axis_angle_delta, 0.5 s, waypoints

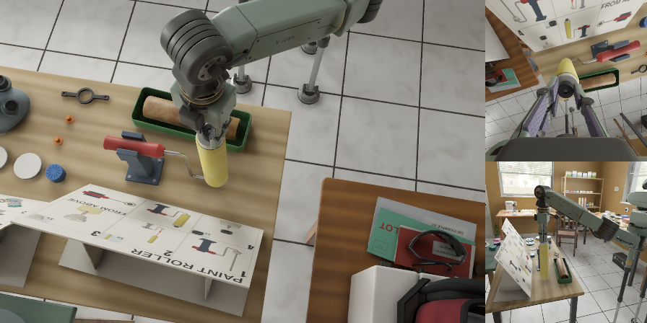R 797 -98 1065, 0 0 -100, -35 -94 0, 26. Base. Camera 1103 5 1790, -33 -5 -94, -16 99 1

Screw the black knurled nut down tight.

position: -0.1 0.1 0.0; rotation: 0.00 0.01 -1.00 13.7; gripper: 4.1
base: 0.0 0.0 0.0
